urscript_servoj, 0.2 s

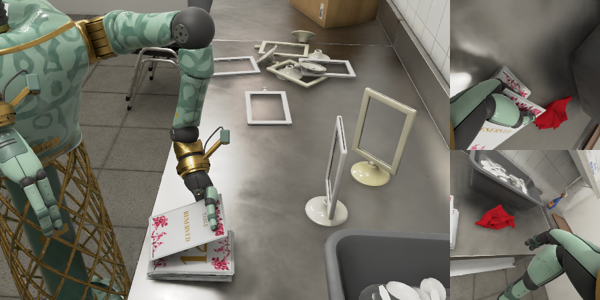R joints 149 31 55 126 93 61 -92, 373 -89 239, 0 0 -100, 100 0 0, 81, tips 13 -10 103, 18 89 104, 3 90 105. L joints 113 16 0 123 150 -64 -29, 448 158 83, 84 -53 6, -18 -18 97, 0, tips 12 -35 104, 17 -43 106, 3 -46 105. Torso joints 723. Camera 864 -177 663, -60 52 -61, 65 76 0
servoj([2.6087, 0.5335, 0.9622, 2.1965, 1.6257, 1.0572, -1.5975]) # right
rq_move(0) # right
set_thumb([0.013, -0.010, 0.103]) # right
set_index([0.018, 0.089, 0.104]) # right
set_middle([0.003, 0.090, 0.105]) # right
servoj([1.9738, 0.2757, -0.0086, 2.1450, 2.6103, -1.1097, -0.5089]) # left
rq_move(255) # left
set_thumb([0.012, -0.035, 0.104]) # left
set_index([0.017, -0.043, 0.106]) # left
set_middle([0.003, -0.046, 0.105]) # left
set_torso([0.723])

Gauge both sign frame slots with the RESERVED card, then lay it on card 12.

servoj([1.9581, 0.2747, -0.0048, 2.1317, 2.6110, -1.1113, -0.5085]) # left
rq_move(253) # left
set_thumb([0.013, -0.045, 0.101]) # left
set_index([0.017, -0.036, 0.103]) # left
set_middle([0.004, -0.044, 0.104]) # left
